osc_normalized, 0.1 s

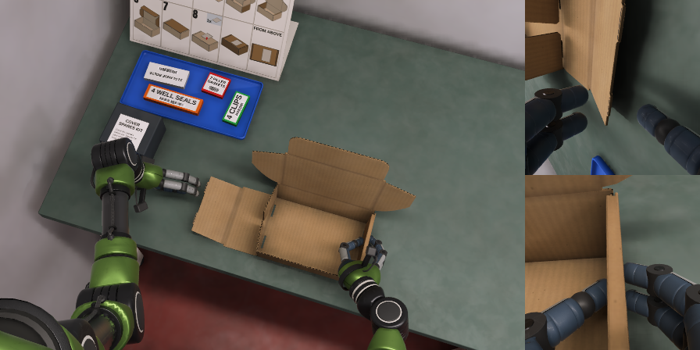R 527 -130 898, 81 3 -59, 4 -100 0, 4, tips 0 -7 143, 12 14 146, -12 14 145. L 524 297 911, 19 -73 -65, -3 66 -75, 37, tips 0 28 146, 12 -27 147, -12 -27 147. Base. Camera 140 -11 2218, 34 11 -94, 30 -95 0

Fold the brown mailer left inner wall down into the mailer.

[0.000, 0.000, 0.000, 0.000, 0.000, 0.000, 1.00, 0.000, 0.000, 0.000, 0.000, 0.000, 0.000, 0.000, 0.000, 0.000, -0.012, -0.041, -0.036, 0.001, 0.000, 0.007, 0.47, 0.000, -0.013, -0.006, 0.000, 0.010, -0.003, 0.000, 0.010, -0.003, 0.000, 0.000, 0.000]
